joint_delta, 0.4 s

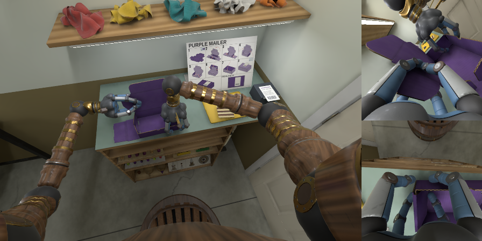R joints 34 54 -91 107 59 -101 18, 557 -35 886, -8 -1 -100, 60 80 -5, 55, tips 0 -36 179, 39 -1 179, 0 38 179, -38 0 179. L joints 66 34 -75 83 117 -79 0, 654 145 982, 6 -99 -9, -100 -5 -7, 0, tips 0 6 177, 12 4 180, 10 -12 178, -3 -10 172. Torso joints 412. Base. Head -7 57. Camera 104 -7 1643, 53 -7 -84, -13 -99 0

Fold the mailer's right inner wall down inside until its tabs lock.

R502499501497508493502491t500510500i499501499m500500500r501500500 L495500499493502496500501t500475481i458496465m491540468r526510478 B500500500
